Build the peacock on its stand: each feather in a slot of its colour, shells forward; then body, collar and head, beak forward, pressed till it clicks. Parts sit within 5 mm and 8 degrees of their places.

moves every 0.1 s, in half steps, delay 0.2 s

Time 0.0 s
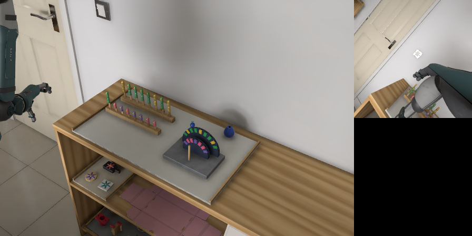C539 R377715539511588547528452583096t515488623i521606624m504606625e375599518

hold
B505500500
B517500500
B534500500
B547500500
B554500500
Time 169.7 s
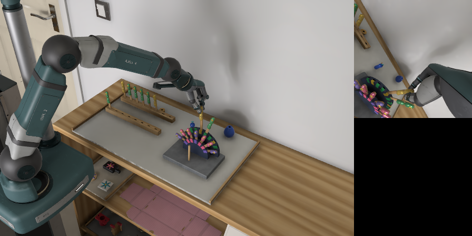C539 R523716533529594480555500584000t515534625i516557626m507543573e426628475

R501518497
R501520497
R501516497
R501512497t500501499i500499499
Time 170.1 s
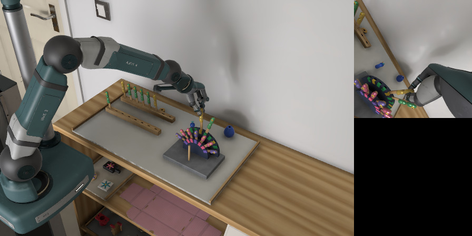C539 R523719533529594480555500584000t515534625i516557626m507543573e427629475

Rt500501500i500499500
Rt500499500i500501500
Rt500497500i500503500
Rt500495500i499505500
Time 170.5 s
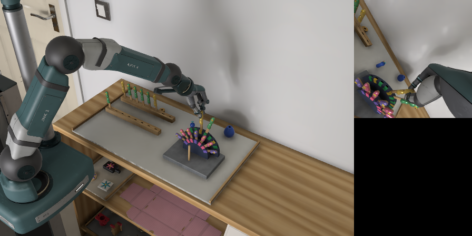C539 R523721533530593480555500584001t515534624i516557626m507543573e428630476

Rt500492500i499509499m500500501
Rt500496500
Ri500504500
Ri500501500
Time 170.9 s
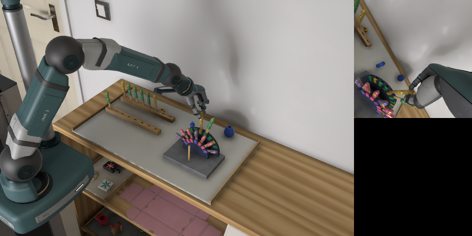C539 R523721533530593480555500584010t515528625i515563626m507543573e428630476

hold
Rm500500501
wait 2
R498488501
R495474504
R483468520503500503500
R472474538506500506500i500501500
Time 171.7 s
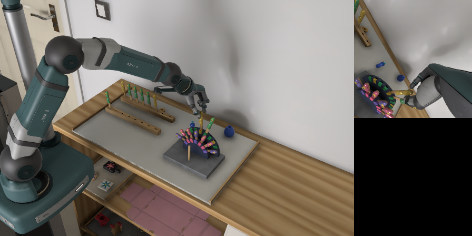C539 R523719533530593480555500584011t515528624i515565625m507543574e427629476

R460496561509500508500
R450518574510502512500t500499500
R444530582510502513500i500501500
R445532584510504513500t500498500i500501500
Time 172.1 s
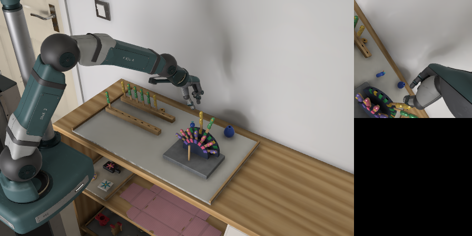C539 R516716542525595484555499584012t515528624i515566625m507543575e425628477

R443532587510504513500
R443532587510504513500i499502500
R443532587510504513500i500501500
R445532584510504513500t501499500i500502500
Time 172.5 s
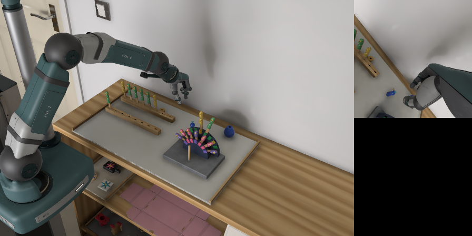C539 R505723559515598491557499582014t515526624i515567625m507543575e425631484

R445532584509504514500t500499500i500501500
R444532582509504514500
R452526569508504512500t500499500
R464518553505504509500
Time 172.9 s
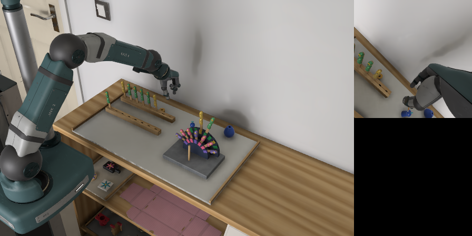C539 R494730576505600497560499580015t515525624i515568625m507543575e425636493

R478510530
hold
hold
hold
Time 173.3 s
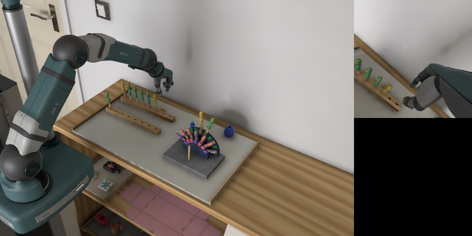C539 R488733586500600500561501579016t515525624i515568625m507543575e425640499

B499500500
R500500500500500500500 B490500500
B475500500
B459500500
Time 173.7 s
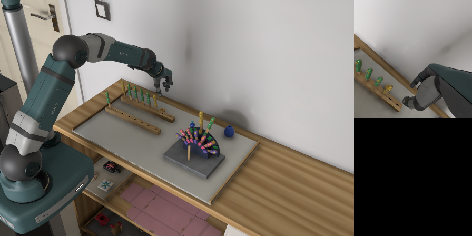C539 R487733586500600500561500579016t515525624i515568625m507543575e425640499

B450500500
B447500500
B453500500
B466500500
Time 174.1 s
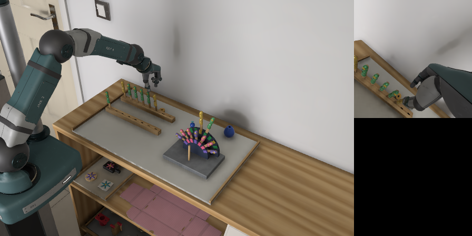C539 R474733596500600500561500579016t515525624i515568625m507543575e413640507

B484500500
hold
hold
hold
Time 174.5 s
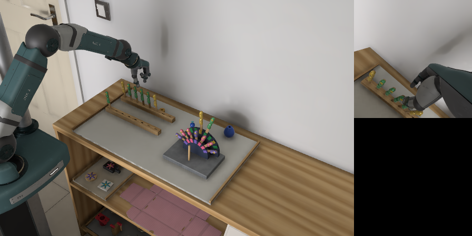C539 R464733603500600500561500579016t515525624i515568625m507543575e401640516

hold
hold
hold
R498516501
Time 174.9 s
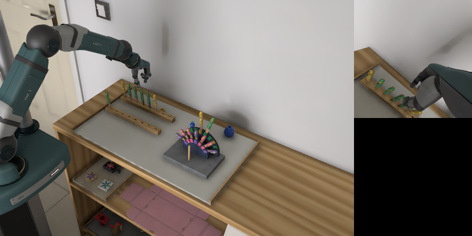C539 R464733603500600500561500579016t515525624i515568625m507543575e402640516

R498532501
R500540500
R500536500
R500530500
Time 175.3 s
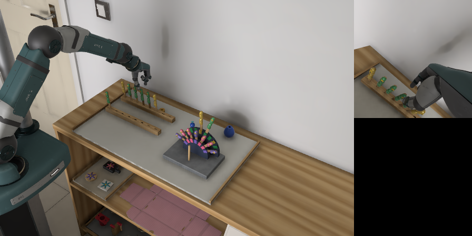C539 R464737603500600500561500579016t515525624i515568625m507543575e402641516

R500520500
R499512498
hold
hold
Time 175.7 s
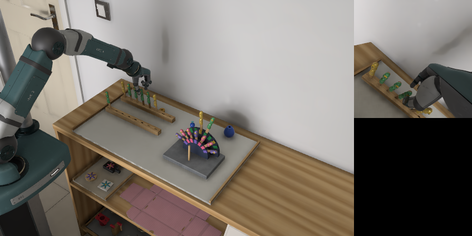C539 R464743603500600500561500579016t515525624i515568625m507543575e404644518

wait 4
Rt500505500i500495500
hold
Rt500505500i500495500
Rt500505500i500494500
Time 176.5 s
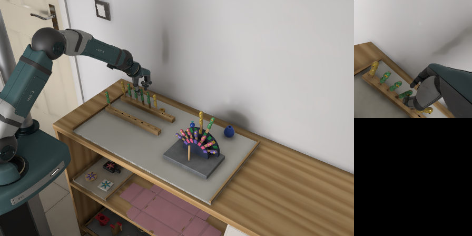C539 R464743603500600500561500579013t515526624i515567626m507543575e404644518

Rt500504500i500495500
Rt500504500i501494500
Rt500504500i501494500
Rt500504500i501494500
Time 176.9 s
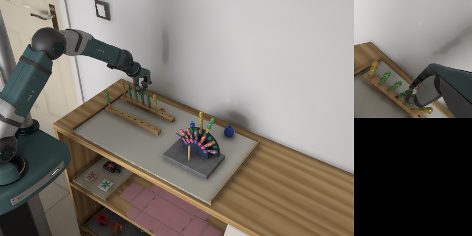C539 R464743603500600500561500579004t515532624i515560626m507543575e404644518

Rt500505500i501494500
Rt500501499i500498499m500500499
R500496500
R500490500m500500498
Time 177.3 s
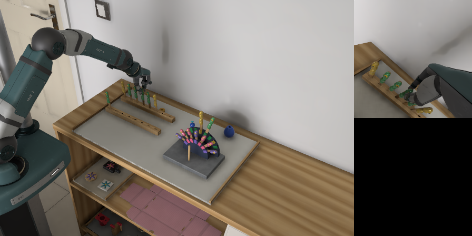C539 R464743603500600500561500579000t515534625i516556627m507543575e404644518

R500482500i500499499
R500480500
R500484500
hold
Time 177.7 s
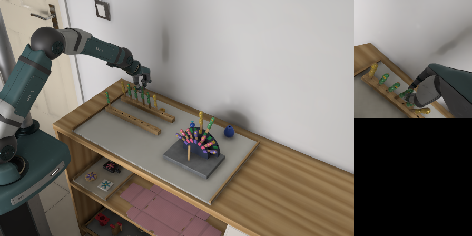C539 R464741603500600500561500579001t515534624i516556626m507543573e404643518

hold
hold
hold
hold
R498486501
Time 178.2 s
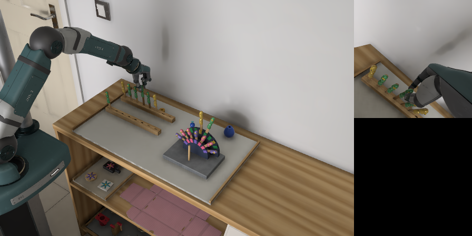C539 R464739603500600500561500579001t515534624i516556625m507543573e403642517

R497470497
R494448487
R491434471499498498500
R486422454498496494500
R482422436496496495500
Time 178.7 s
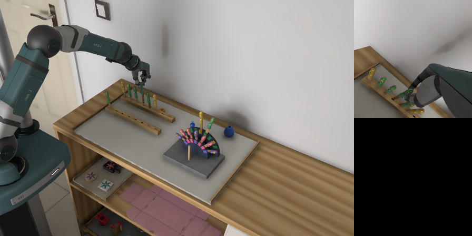C539 R464734602500600500561500579001t515534624i516556625m507543573e401640515

R493428425496496493500
R514438418495498491500
R541460418493500490500
R565480421491500490500
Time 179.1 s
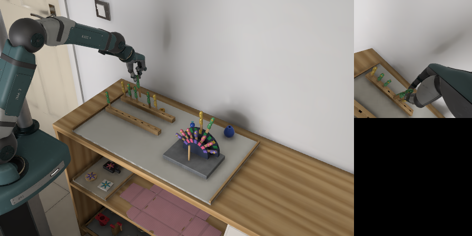C539 R461718590504600498559499581001t515534624i516556625m507543573e394629503

R579494425490502488500
R584498428490502488500
R584500428490502488500
R586500427490502488500
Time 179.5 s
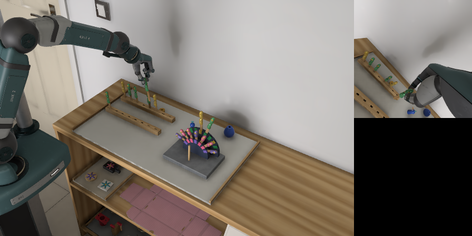C539 R473713574512599493559499581001t515534624i516556625m507543573e394626496

R586502425490502488500
R586500425490502488500
R584500426488500489500
R582502428488500489500
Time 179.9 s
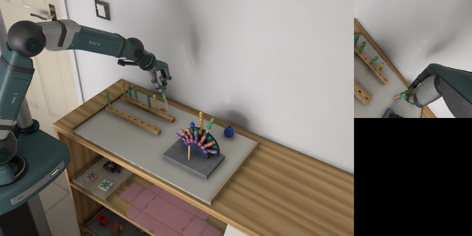C539 R490713560519597486560499580001t515534624i516556625m507543573e399627493

R572510436491500490500
R557514449493500492500
R534516468
R515516487497500499500
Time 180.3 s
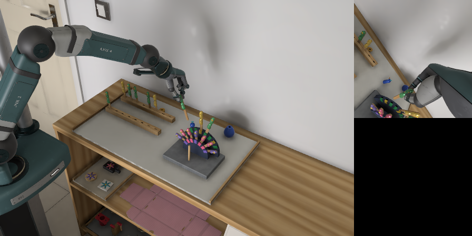C539 R506713546526594479560501580001t515534624i516556625m507543573e406630491

R505510494
R501504497
hold
hold
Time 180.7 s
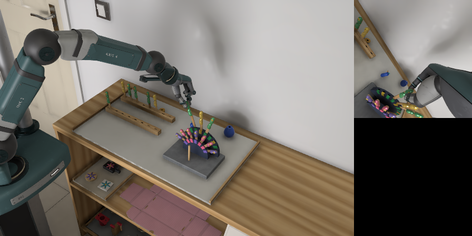C539 R511717541527593477560502580001t515534624i516556625m507543573e409632491

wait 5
R504502499
R506504498500502500500
R506506498
R504504501
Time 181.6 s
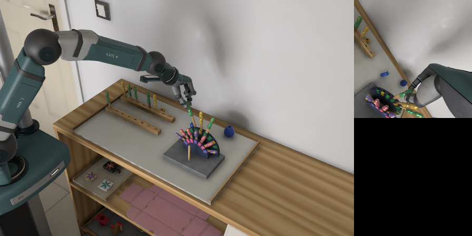C539 R511717541527593477560502580001t515534624i516556625m507543573e409632491

R503504501
R502504499
hold
R500502500
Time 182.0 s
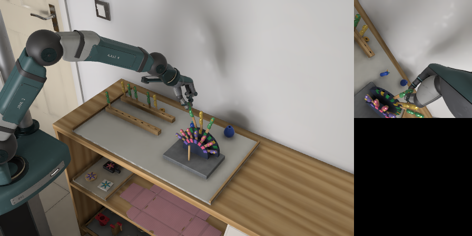C539 R512718541527593477561502579001t515534624i516556625m507543573e410633491

hold
R500500500
hold
hold
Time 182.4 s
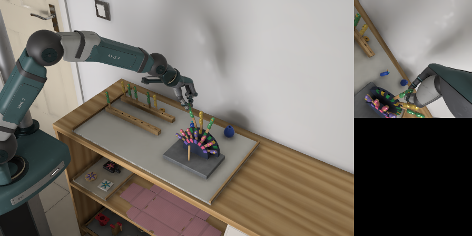C539 R512718541527593477561502579001t515534624i516556625m507543573e411633492

R503506497
R505512494
R508516491500502500500
R508516491
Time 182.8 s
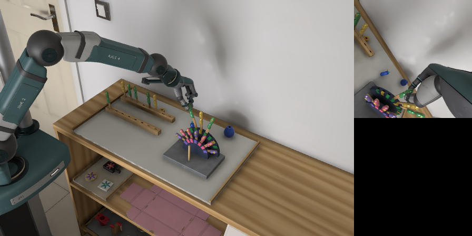C539 R513719541527593477561502579001t515534624i516556625m507543573e411633492

R508514491500502500500
R506510494i500499500
Rt500501500
Rt500499500i500501500
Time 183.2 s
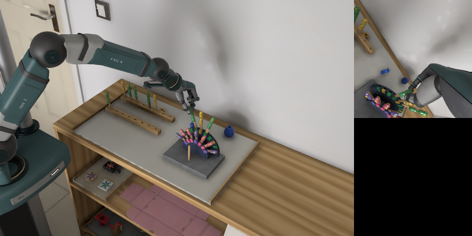C539 R514722539527593476562502579001t515534624i516556625m507543573e413634492

R499500498t500496500i500503500
Rt500494500i499506500
Rt500494500i499508500m500500501
Rt500498500
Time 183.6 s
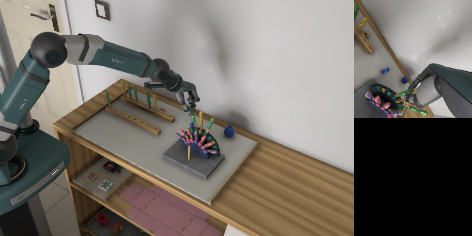C539 R514722539527593476562502578004t515532624i516558626m507543573e413635492

hold
hold
Rm500500501
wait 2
R497486503
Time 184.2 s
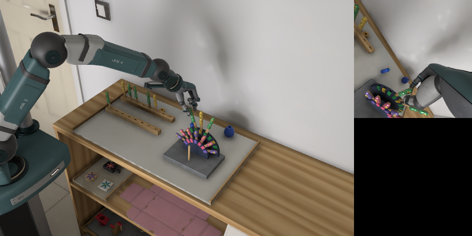C539 R514722539527593476562502578011t515528624i515565626m507543574e413634492

R490474507
R476466522504498501500
R460472540507498502500t500499500i500501500
R445492559510498505500
R435512573511500507500
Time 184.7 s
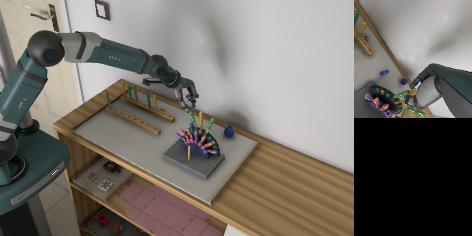C539 R512718541527594478562501579011t515528624i515565626m507543574e410633491

R431522580513500508500
R429524581513498508500t500499500i500501500
R429524581511498509500
R429524581511498509500
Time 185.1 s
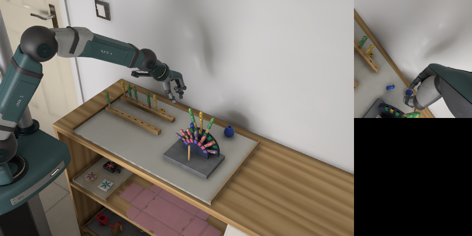C539 R500719555523596485561498579012t515528624i515566626m507543575e406631495

R427524581511500509500
R427524581514500510500t500499500i500501500
R428524583512500511500
R429524583512498511500i500501500
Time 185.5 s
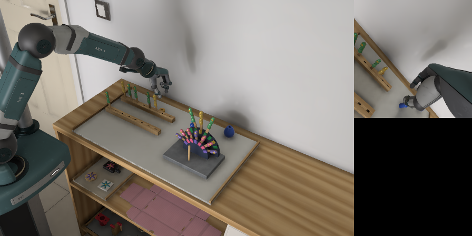C539 R486724571517598493561495579013t515527624i515567626m507543575e403631500

R429522581511498509500
R429522581512498511500t500499500i500501500
R427522581510500512500
R428524583510500512500i500501500
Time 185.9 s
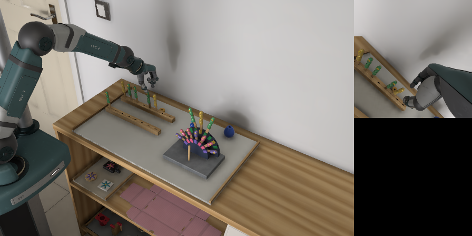C539 R471729588510599501561493579014t515526624i515567626m507543575e400633506

R429526581510500512500t500499500
R431526576510500512500
R448532556507500508500
R467538535504500505500
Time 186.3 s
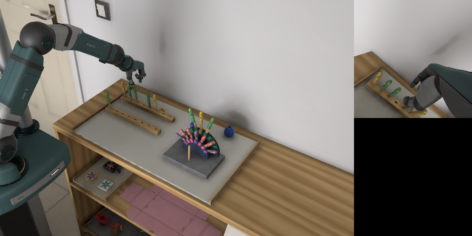C539 R457734605502600508561493579015t515525624i515568626m507543575e398637515

R486536515
R494526506
R498514501
hold
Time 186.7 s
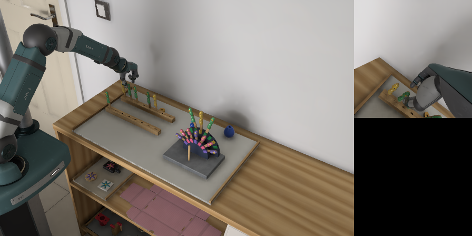C539 R450741613497599511561493579016t515525624i515568626m507543575e398642520

R500500500
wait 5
R502498499t500504500i500494500
hold
Rt500504500i500494500
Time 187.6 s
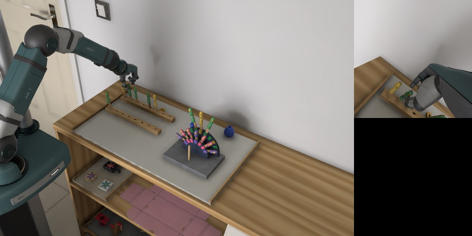C539 R450743613497599511561493579016t515525624i515568626m507543575e398643521

Rt500504501i500494500
Rt500503500i500494500
Rt500504500i500494500
Rt500505500i501493500
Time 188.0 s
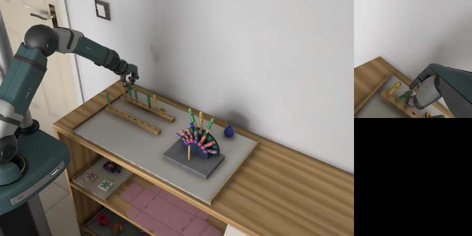C539 R450743613497599511561493579008t515529624i515562626m507543575e398643521

Ri501493500
Rt500502500
Rt500501499i500497498m500500499
hold
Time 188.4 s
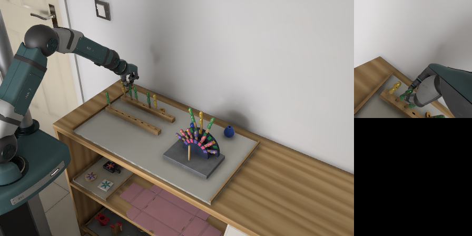C539 R450743613497599511561493579001t515533625i516556627m507543575e398643521

R500492500i500500499m500500498
R499484498t501503499
R499480498
R500482500
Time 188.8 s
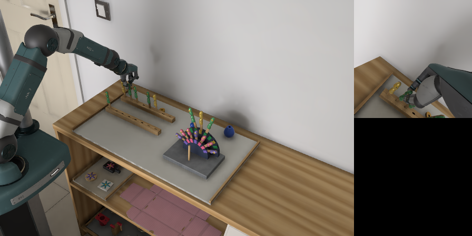C539 R450743613497599511561493579002t514530625i517552626m507543573e398643521

R500488500
hold
hold
hold
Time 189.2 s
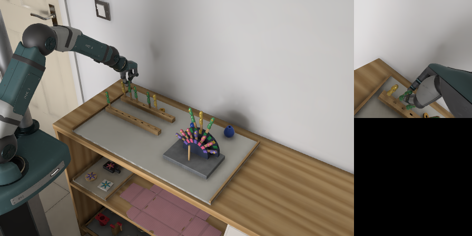C539 R450739613497599511561493579002t515530625i517552626m507543573e397641520

hold
R498486501
R499472496
R493462479499500498500
R488464455499498496500
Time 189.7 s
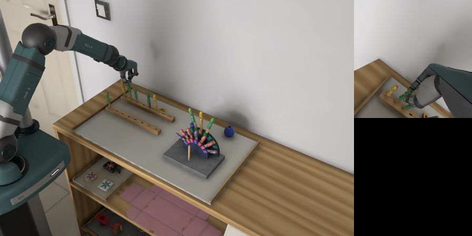C539 R450737613497599511561493579002t515530625i517552626m507543573e397641519

R488476426500496492500
R497492409498496488500
R526502408498500486500
R556504418497502484500
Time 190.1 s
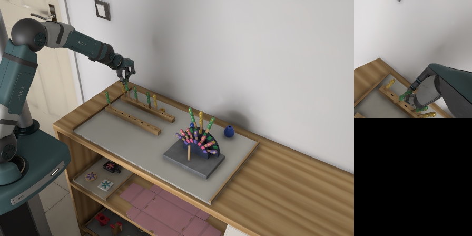C539 R448731602502599511560490580002t515530625i517552626m507543573e394634512

R576504428495504485500
R584504434495504485500
R587504437495504483500
R589504437495504483500
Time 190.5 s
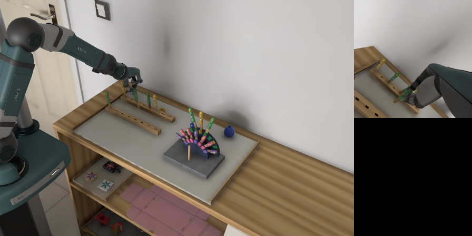C539 R459732586512599509559486579002t515530625i517552626m507543573e394629504

R589504435493504483500
R589504435493504483500
R589504435493504483500
R585506438493504483500
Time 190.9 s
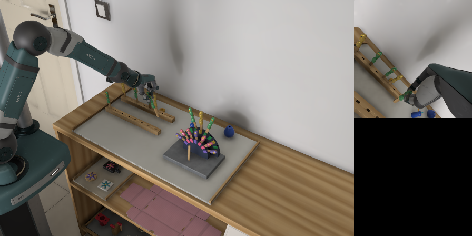C539 R477733573524597504560482578002t515530625i517552626m507543573e399630501

R573504446493504485500
R556502457495502489500
R530502474
R512502490
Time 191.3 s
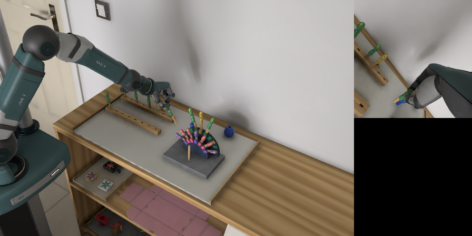C539 R493734562534594499560479578002t515530625i517552626m507543573e406633499

R503498497499500498500
hold
hold
hold
